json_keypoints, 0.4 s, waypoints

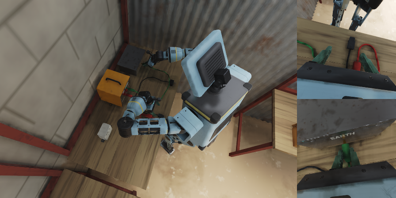R 672 -28 58, 50 29 -82, 50 -87 0, 22. L 261 201 68, -47 -28 -84, -50 86 -1, 90. Base. Camera -21 640 1302, 29 -33 -90, -65 -76 7
{"right": {"points": [612.6, -62.6, 156.7, 661.7, -10.1, 58.4, 682.6, -46.1, 58.4]}, "left": {"points": [317.5, 234.2, 168.2, 233.4, 248.2, 67.5, 288.6, 153.3, 68.1]}, "base": [0.0, 0.0, 0.000]}

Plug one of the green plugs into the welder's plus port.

{"right": {"points": [622.6, -56.5, 155.8, 677.2, -13.4, 57.5, 687.2, -30.7, 57.6]}, "left": {"points": [317.5, 234.3, 168.2, 233.4, 248.2, 67.5, 288.6, 153.3, 68.1]}}
